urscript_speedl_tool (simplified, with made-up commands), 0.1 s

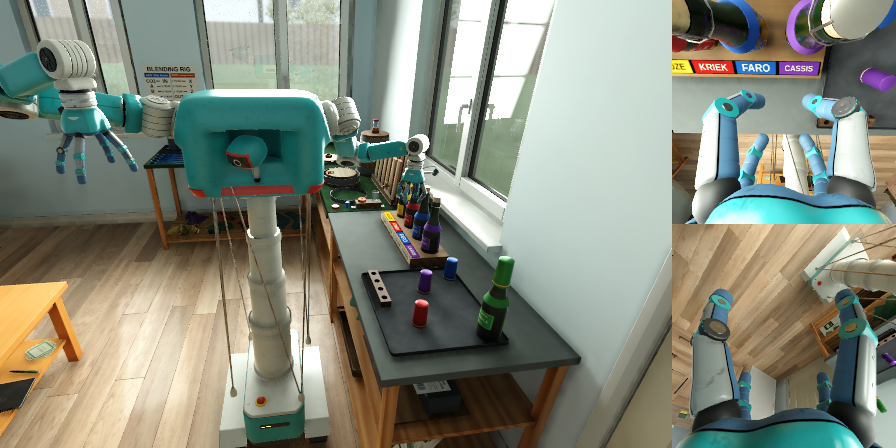R -511 245 760, 0 100 0, 99 0 15, 126, tips 0 -73 123, 72 0 123, 0 72 123, -72 0 123. L 301 532 1323, -1 100 1, 81 1 -59, 58, tips 0 35 123, 36 0 123, 0 -36 123, -36 0 123. Base. Camera 793, 1 44 90, 100 -2 0

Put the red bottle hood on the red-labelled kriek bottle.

right: speedl(in_tool([0.000, 0.000, 0.000, 0.00, 0.00, 0.00]), a=5)
right: rq_move(0)
right: set_thumb([0.000, 0.000, 0.000])
right: set_index([0.000, 0.000, 0.000])
right: set_middle([0.000, 0.000, 0.000])
right: set_ring([0.000, 0.000, 0.000])
left: speedl(in_tool([-0.189, 0.132, 0.076, 0.00, 0.00, 0.00]), a=5)
left: rq_move(138)
left: set_thumb([0.000, 0.000, 0.000])
left: set_index([0.000, 0.000, 0.000])
left: set_middle([0.000, 0.000, 0.000])
left: set_ring([0.000, 0.000, 0.000])
set_base([0.000, 0.000, 0.00])
